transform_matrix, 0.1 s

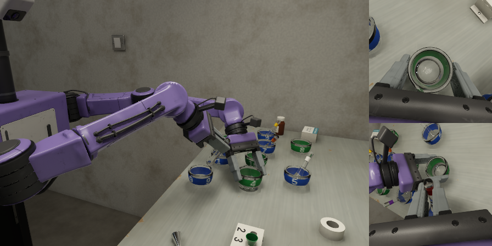R 674 80 149, 57 48 -67, 29 -88 -38, 14. L 755 128 44, 37 -52 -77, -81 -58 0, 74. Camera 734 -602 429, -23 92 -31, 97 24 1
right matrix: 0.770 0.290 0.569 0.674 -0.023 -0.877 0.480 0.080 0.638 -0.382 -0.668 0.149; gripper: 0.014
left matrix: 0.446 -0.815 0.371 0.755 -0.626 -0.580 -0.521 0.128 0.639 0.000 -0.769 0.044; gripper: 0.074

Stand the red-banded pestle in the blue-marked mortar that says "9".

right matrix: 0.781 0.299 0.549 0.658 0.016 -0.887 0.462 0.087 0.625 -0.352 -0.697 0.140; gripper: 0.000
left matrix: 0.446 -0.814 0.371 0.755 -0.626 -0.580 -0.521 0.128 0.640 0.000 -0.769 0.045; gripper: 0.070
